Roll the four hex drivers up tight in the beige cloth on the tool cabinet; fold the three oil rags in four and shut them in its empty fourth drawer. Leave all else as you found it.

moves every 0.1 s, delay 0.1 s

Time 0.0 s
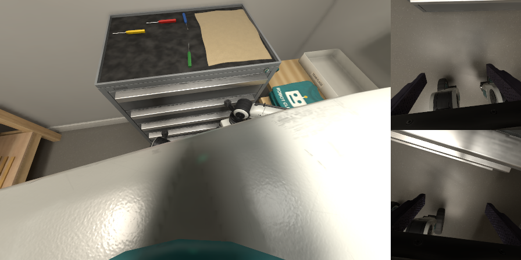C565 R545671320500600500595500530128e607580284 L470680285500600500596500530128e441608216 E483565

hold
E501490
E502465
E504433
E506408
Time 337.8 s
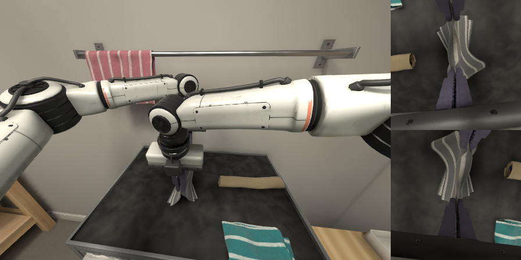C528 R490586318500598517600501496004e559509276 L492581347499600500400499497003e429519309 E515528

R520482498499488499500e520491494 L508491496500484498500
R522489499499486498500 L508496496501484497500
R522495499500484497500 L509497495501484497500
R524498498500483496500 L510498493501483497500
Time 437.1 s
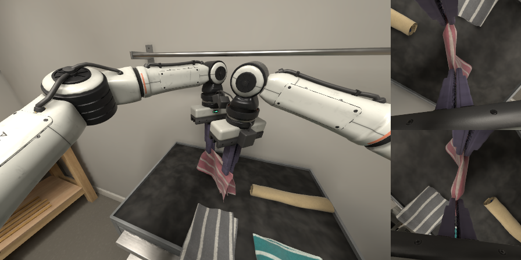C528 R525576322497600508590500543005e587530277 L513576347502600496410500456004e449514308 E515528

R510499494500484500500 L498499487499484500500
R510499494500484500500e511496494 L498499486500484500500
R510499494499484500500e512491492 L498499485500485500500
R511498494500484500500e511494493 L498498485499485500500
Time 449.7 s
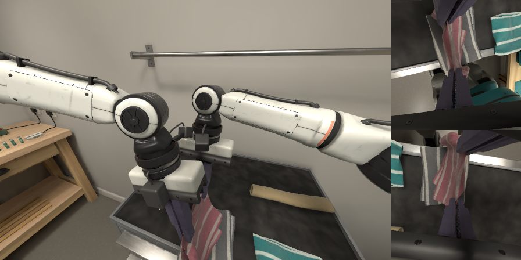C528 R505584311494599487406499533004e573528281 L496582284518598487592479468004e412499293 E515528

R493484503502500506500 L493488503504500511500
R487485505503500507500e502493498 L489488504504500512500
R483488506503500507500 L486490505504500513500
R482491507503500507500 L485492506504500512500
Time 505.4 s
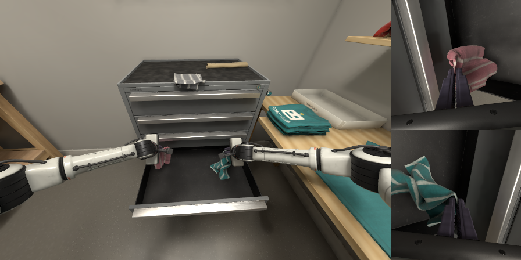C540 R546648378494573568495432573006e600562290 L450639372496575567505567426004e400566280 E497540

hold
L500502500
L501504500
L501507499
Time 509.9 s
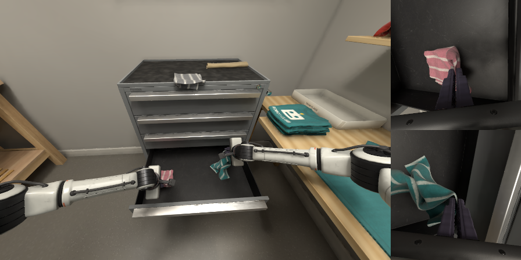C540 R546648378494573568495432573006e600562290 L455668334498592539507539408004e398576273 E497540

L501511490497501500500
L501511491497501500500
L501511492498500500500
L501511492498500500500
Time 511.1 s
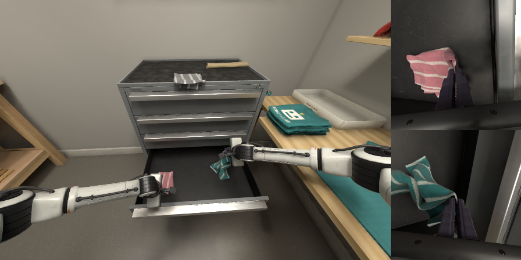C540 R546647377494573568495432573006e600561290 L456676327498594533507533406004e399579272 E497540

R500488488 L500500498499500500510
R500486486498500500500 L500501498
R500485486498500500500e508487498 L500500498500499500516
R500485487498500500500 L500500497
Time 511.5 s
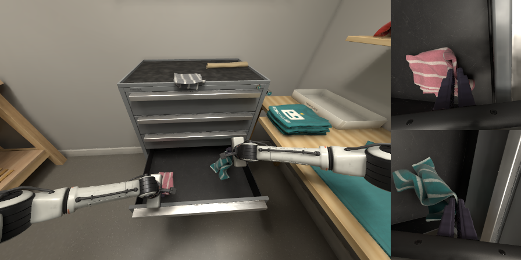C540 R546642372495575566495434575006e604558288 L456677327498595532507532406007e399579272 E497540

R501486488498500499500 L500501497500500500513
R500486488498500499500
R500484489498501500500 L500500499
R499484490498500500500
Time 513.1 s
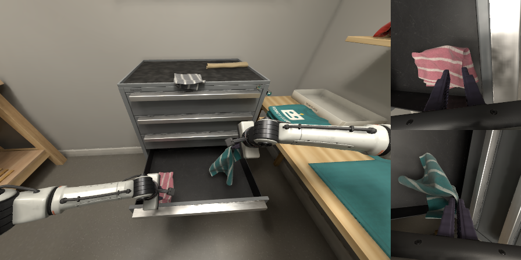C540 R545612355496582557494443582006e613540284 L456665322498594534507534406030e394574271 E497540

R499482494498500500500 L501475503504500500504
R499481495 L501473505505500500500
R498481495498500500497 L501470507505500500504
R498481495 L501467509505500501500
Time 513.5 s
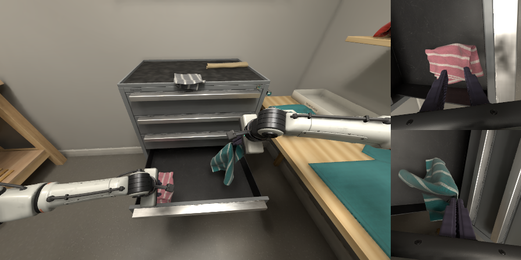C540 R545604353496583555494445583003e614537283 L457652324498592540507540409038e391570271 E497540

R498482496498500499500 L501467510504500501500e497485506
R499486498499500499504 L501475508503500500500
R499491499499500500500 L501485505502500500500
L501493503
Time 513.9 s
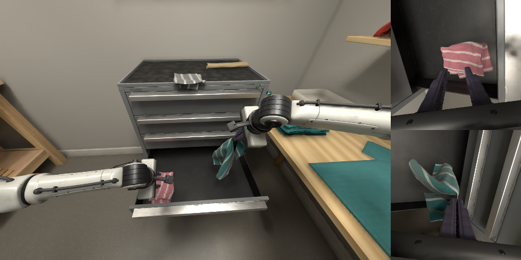C540 R544597351497584553494446584003e614534283 L457641328497589545507545411038e390565272 E497540

hold
hold
hold
hold
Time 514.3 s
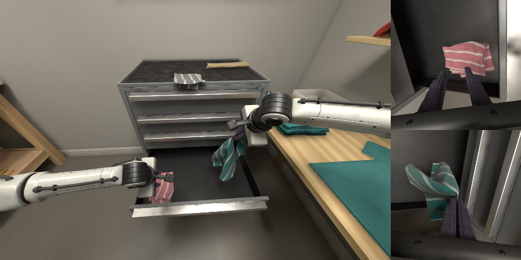C540 R544597351497585553494447584003e614534283 L457641328497589545507545411038e390565273 E497540

hold
L501494501502500500503
L503485503504500500505
L506472507508501500500
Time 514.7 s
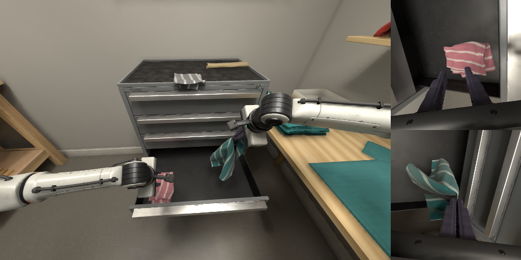C540 R544597351497585553494447584003e614534283 L458637329497588548507548412043e390564273 E497540

L509461511511501500500
L511457513512501500500
L511457514513501500504
L511457514513501500500e504488508
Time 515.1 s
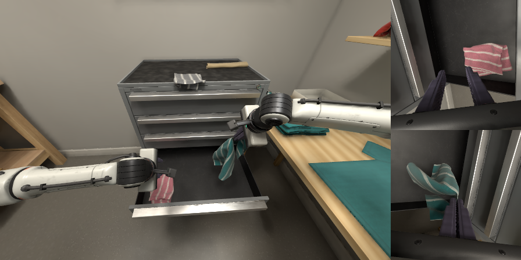C540 R544597351497585553494447584003e614534283 L462620334498578563505563422047e391561275 E497540

L512457515512501499500
L513458516512501499500
L513459517513501500504
L513458517513501500500
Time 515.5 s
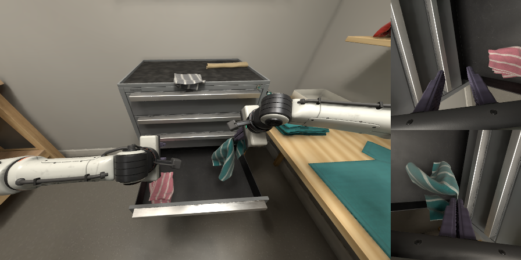C540 R544597351497585553494447584003e614534283 L467601341499565576504576435051e394556279 E497540

L514458518512501500500
L515457520512501500500e513487512
L517457521513501500504e515485513
L517457522513501500500
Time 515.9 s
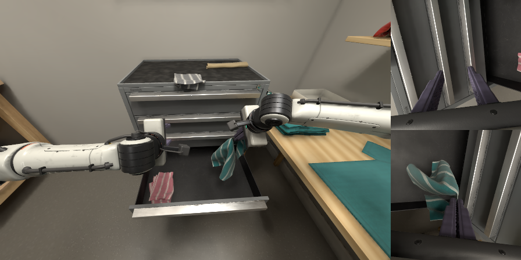C540 R544597351497585553494447584003e614534283 L474582349501549587503587451055e399551284 E497540

L516459523513501501500
L515462523513501501500
L515466523512501500503
L513472522510501500500
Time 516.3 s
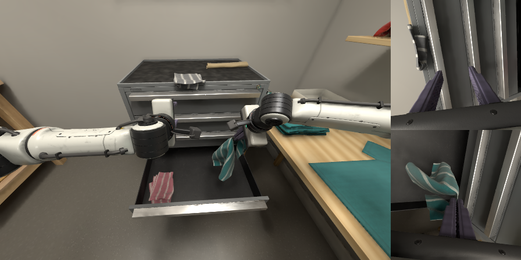C540 R544597351497585553494447584003e614534283 L481565360501532595502595468058e405547288 E497540

L510477521509501500500
L508481520508500500500e510493505
L508483520507500500500
L507485520506501500500
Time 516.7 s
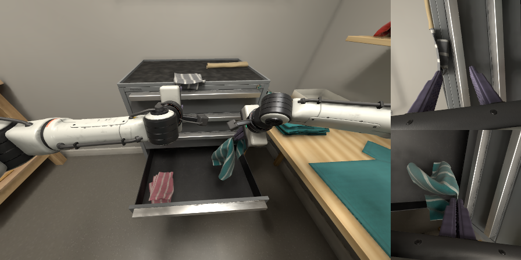C540 R544597351497585553494447584003e614533283 L485555369501521598502598479058e410544291 E497540

L506488519506501501500
L504492514505500501500
L502496508
L501499503
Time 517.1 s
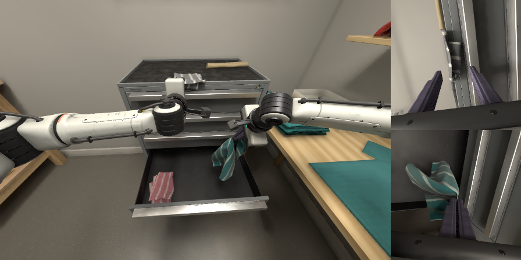C540 R544597351497585553494447584003e614533283 L487552375501514599500599486058e413543292 E497540

L500500501
hold
hold
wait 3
L501500502
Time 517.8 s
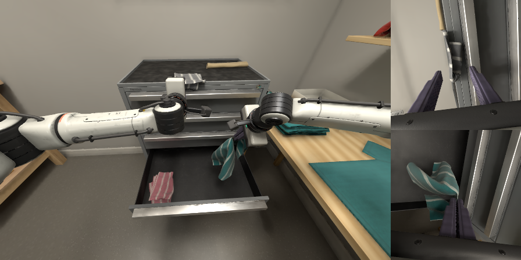C540 R544597351497585553494447584003e614533283 L487552376502514599501599486058e413543292 E497540

L503499505501499500500
L505499510501498500500
L506499514500498500500
L506498514500498500500
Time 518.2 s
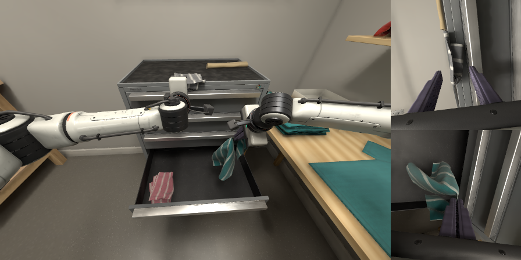C540 R544597351497585553494447584003e614533283 L489551380499514599501599486058e417544293 E497540

L505498513500498500500
L503499512500498500500
L501500511
L499500510
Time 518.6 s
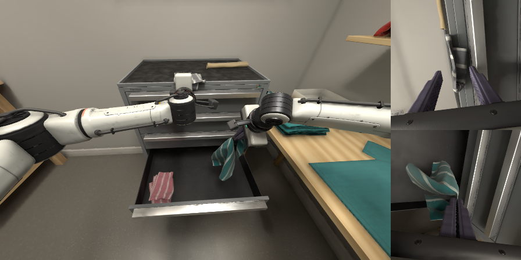C540 R544597351497585553494447584003e614533283 L490551385496514599501599486058e421543294 E497540

L499500510
L500501509
L500501508e503496501
L500501508
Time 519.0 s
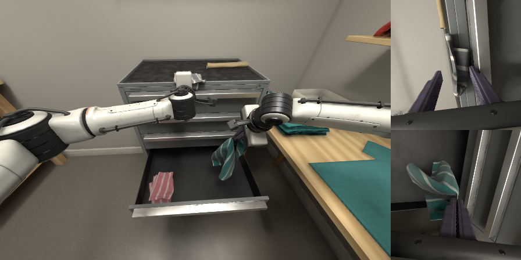C540 R544597351497585553494447584003e614533283 L490551389497514599501599486058e422543295 E497540

L499501507
L499502505500500500497
L499501503
hold
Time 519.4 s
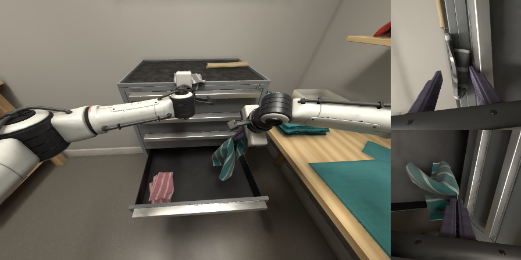C540 R544597351497585553494447584003e614534283 L489552392496514599501599487058e423543295 E497540

hold
hold
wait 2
L500499500
L500498500
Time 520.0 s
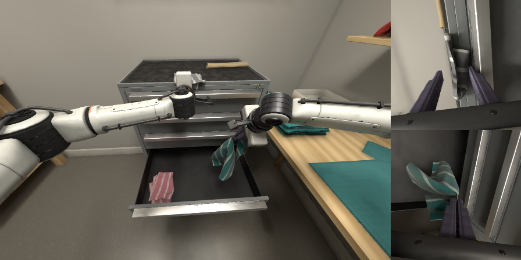C540 R544597351497585553494447584003e614534283 L489552392496514599501599486055e423543295 E497540

L500496499
L500494497500500500496
L500494496
L500495496500500500494
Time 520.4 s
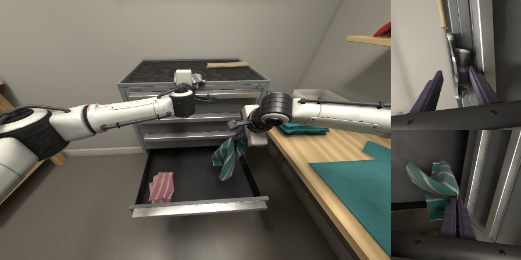C540 R544597351497585553494447584003e614534283 L490550391497514599501599486055e423542295 E497540

L500495495
L500494495500500500496
L500494496
L500494497500500500496
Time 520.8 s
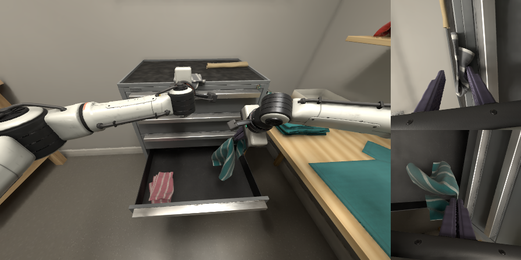C540 R544597351497585553494447584003e614534283 L490548389497514599501599486046e422541295 E497540

L500493499
L501493500
L501495502
L500496503500500500497
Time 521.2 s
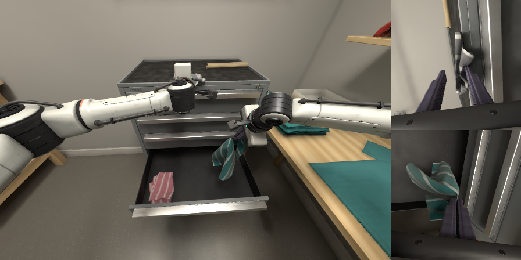C540 R544597351497585553494447584003e614534283 L490545388497514599501599486042e422540295 E497540

L499497505
L499499506
L500500507
L500500507
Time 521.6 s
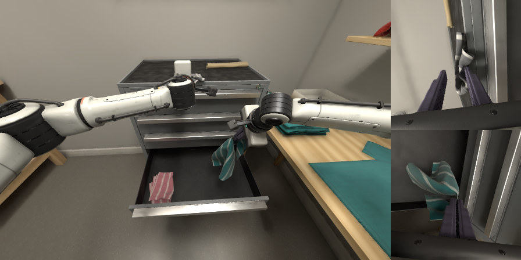C540 R544597351497585553494447584003e614534283 L489544391497514599501599486039e423540295 E497540

L499500506
hold
L500500501
hold
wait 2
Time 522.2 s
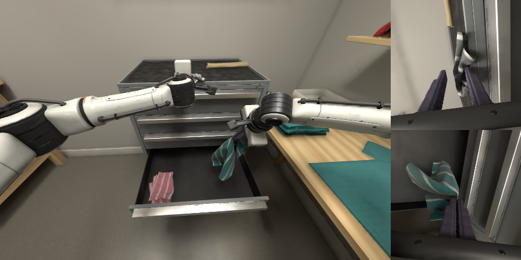C540 R544597351497585553494447584003e614534283 L489544393497514599501599486039e423540295 E497540

L500500501
L500501502500500500497
L500501503500500500497
L500500504
L500500504
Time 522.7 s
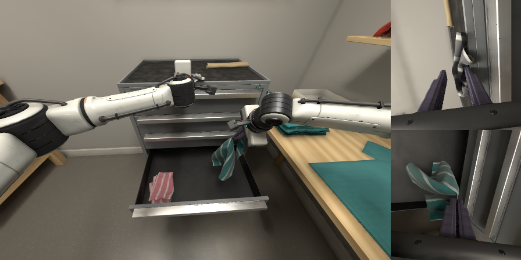C540 R544597351497585553494447584003e614534283 L489544394497514599501599486039e424540295 E497540

L500501504
L500501503
L500500502500500501500
hold
